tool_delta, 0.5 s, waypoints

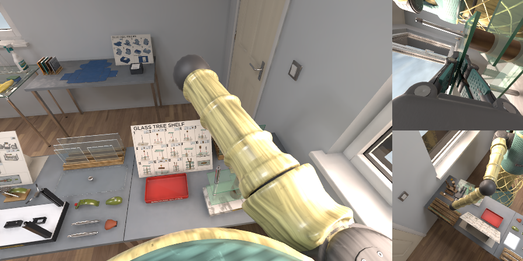R 248 651 463, 22 0 -98, 0 100 0, 6. Base. Head -23 45. Camera 894, 0 71 71, 100 0 0

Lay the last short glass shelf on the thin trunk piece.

R500501500500500500518 B500500500 E501500
